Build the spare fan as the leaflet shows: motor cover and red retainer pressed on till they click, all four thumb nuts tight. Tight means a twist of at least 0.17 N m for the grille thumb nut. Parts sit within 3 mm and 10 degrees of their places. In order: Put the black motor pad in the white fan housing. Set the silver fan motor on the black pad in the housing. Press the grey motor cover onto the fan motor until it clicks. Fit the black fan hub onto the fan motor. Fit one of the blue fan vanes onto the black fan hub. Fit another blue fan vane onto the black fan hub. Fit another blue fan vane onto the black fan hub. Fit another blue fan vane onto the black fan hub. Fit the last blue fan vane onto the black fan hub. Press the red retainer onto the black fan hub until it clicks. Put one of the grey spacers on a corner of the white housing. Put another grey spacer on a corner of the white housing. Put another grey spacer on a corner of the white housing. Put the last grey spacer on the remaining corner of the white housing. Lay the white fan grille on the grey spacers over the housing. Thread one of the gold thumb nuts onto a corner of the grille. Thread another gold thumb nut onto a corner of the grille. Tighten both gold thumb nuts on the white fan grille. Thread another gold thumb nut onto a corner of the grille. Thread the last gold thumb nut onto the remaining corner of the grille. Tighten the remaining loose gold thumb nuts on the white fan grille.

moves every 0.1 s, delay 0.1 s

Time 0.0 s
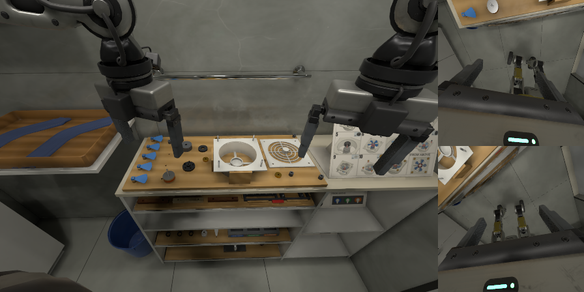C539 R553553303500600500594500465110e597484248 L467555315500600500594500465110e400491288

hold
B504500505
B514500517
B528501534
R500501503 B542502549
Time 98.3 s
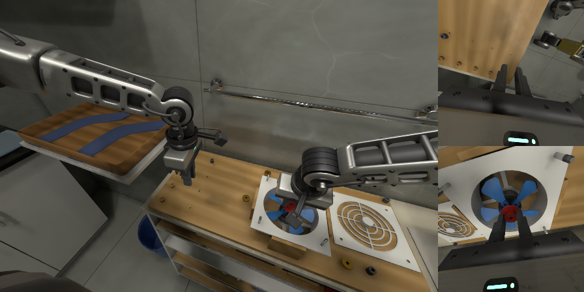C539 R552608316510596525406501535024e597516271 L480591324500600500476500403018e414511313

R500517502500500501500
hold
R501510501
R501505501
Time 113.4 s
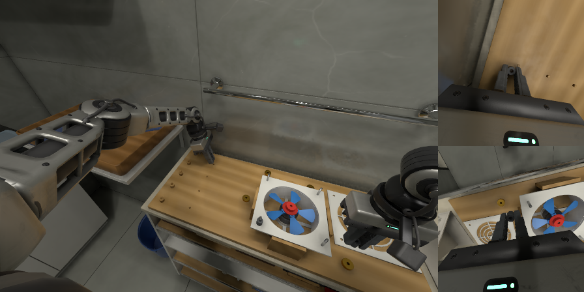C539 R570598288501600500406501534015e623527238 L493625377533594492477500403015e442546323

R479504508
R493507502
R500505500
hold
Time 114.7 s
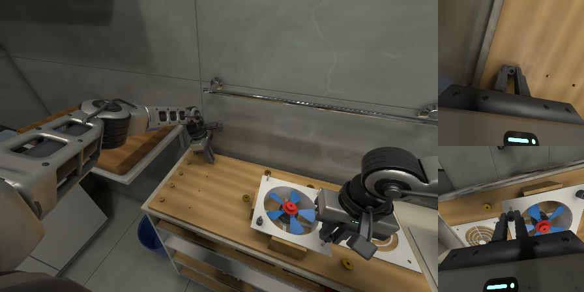C539 R563602291500600500406501535015e618527249 L493625377533594492477500403015e442546323

hold
hold
R500507500
R500514500
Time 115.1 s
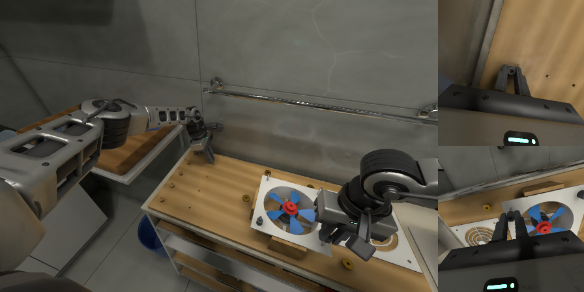C539 R563603291500600500406500534015e618528249 L493625377534594492477500403015e442546323

R500516500
R500514500500500500510
R500509500500500500509
hold
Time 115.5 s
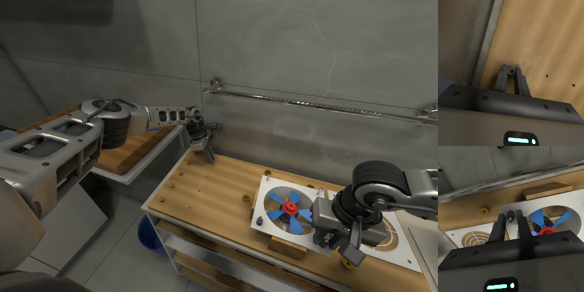C539 R563609291500600500406501535025e617531250 L493625377533594492477500403015e442546323

hold
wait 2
R500495500 L500496500
R500489500 L502492498
R500483500 L511487489
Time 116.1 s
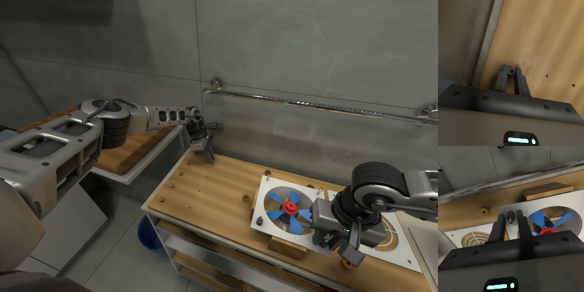C539 R562609291500600500406501534024e617531250 L493625377534594492477500403015e441546323

R502480501500499500506 L521484478
R510479505499491501500 L530481469
R521481509497481501500 L534480464
R533487513495469500500e503493493 L536477464
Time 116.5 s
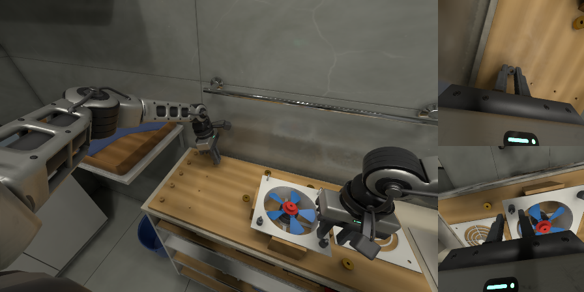C539 R564601292500600499404500529030e618527248 L502618369533594492477500403015e438539324

R541494516494460499500e502494495 L535474466
R545499518493455498500 L535470471
R545501518493453497500 L536468474e518478501
R544502518493452496500 L541472474e525478500
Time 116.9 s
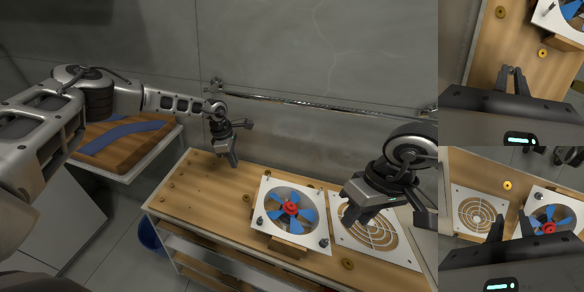C539 R581597299504600491403501475030e619525246 L517606354533594493477500403015e440529324

R544504518494452495500 L544482472
R542505519495452494500 L542491474
R541506520497452493500 L535496478
R541507522498451492500 L521501487
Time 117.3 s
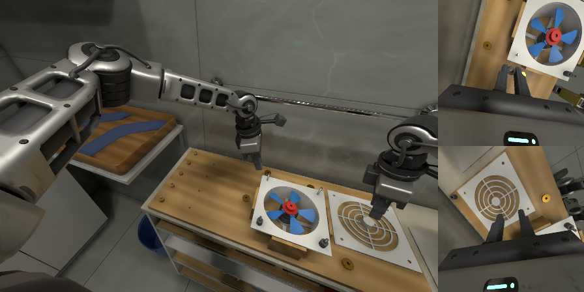C539 R600598307518598490444501417030e618526249 L535598342533594492477500403015e452523324

R541507523499451492500 L507505495
R541507524501452492500e505501491 L500505500
R542508525502452492500e506502489
R542508526503452493500e507507487
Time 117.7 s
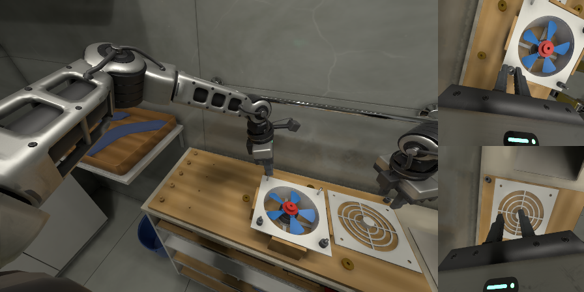C539 R618602316531595506513502401030e619527247 L540599339533594492477500403015e457523324

R542509526504454494500e507510486
R539509524505463495500e504511493
R533511520504474497500
R519518512500486500500
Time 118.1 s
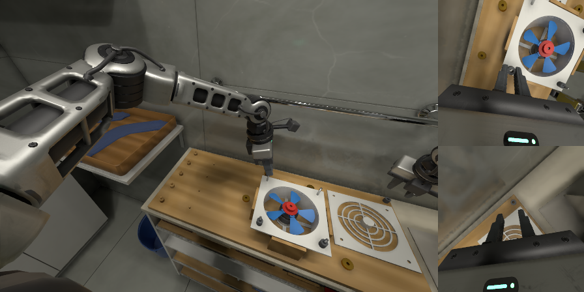C539 R636605328527591531571503429030e621531243 L540599339533594492477500403015e457523324

R506524505496495502500 L500500500
R499523502495500502500
R498518501496501502500
R499513500497500501500
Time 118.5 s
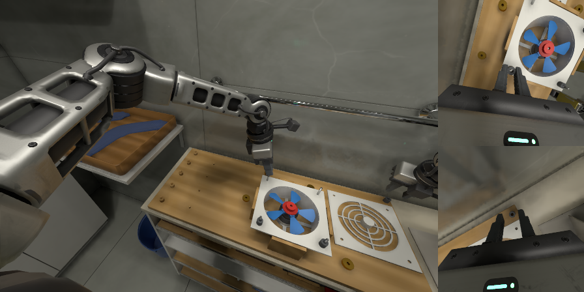C539 R641614331522593530579501439030e619537248 L540599339533594492477500403015e457523324

R500509499498500501500
R499505500
hold
hold
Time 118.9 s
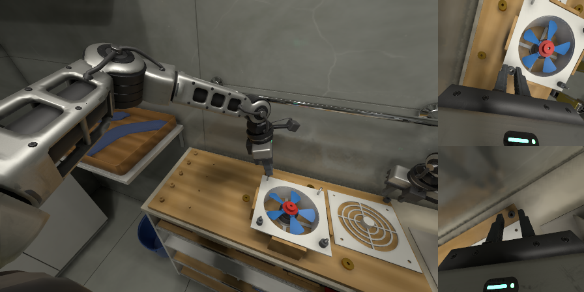C539 R641618331521594527579500438030e617539250 L540599339533594492477500403015e457523324

hold
R500506500 L500501500
R500513500 L500502500
R500516501 L500504500
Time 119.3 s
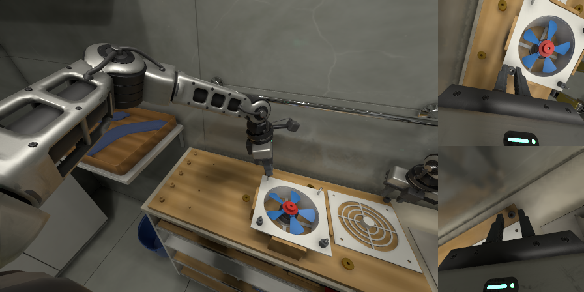C539 R641620331521594527579500438030e617540250 L540599339533594492477500403015e457523324

R500514501500500500482 L500505500
R500508500 L499506500
R500503500 L499506501
hold
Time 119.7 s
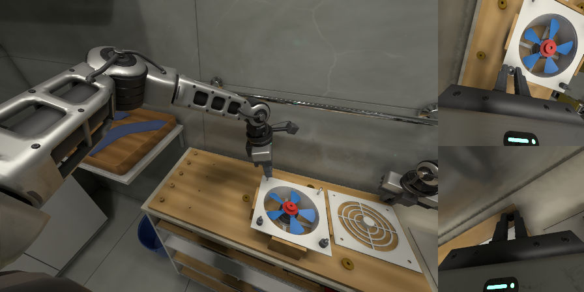C539 R641625331521594527579500438014e615543252 L540602339534594492477500403015e457524324

L500501500
hold
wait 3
L500507500
L500514500
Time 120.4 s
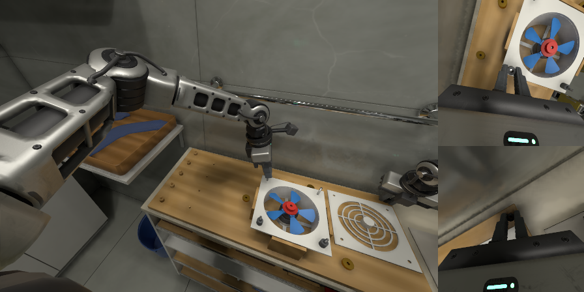C539 R641625331521594527579500438015e615543252 L540602339533594492477500403015e457525324

L500517500
L499515500500500500510
L499508500
L500503500
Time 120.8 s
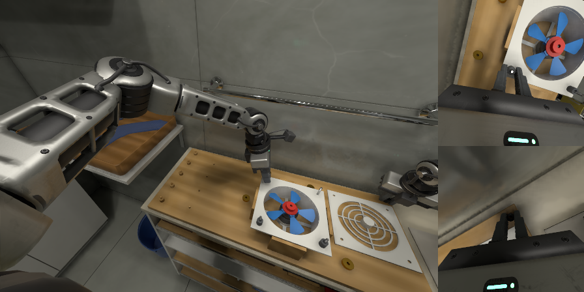C539 R641625331521594527579500438015e615543252 L540608339533594492477500403025e458528324

hold
hold
hold
R500495500 L500494500
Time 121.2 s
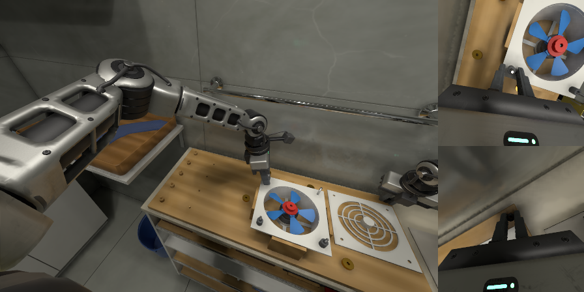C539 R641625331521594527579500438015e615543252 L540609339533594492477500403025e458529324

R500490500 L500488500
R500484499 L500483500
R500482499 L497481499
R500479500502500499500 L485480499500500502500
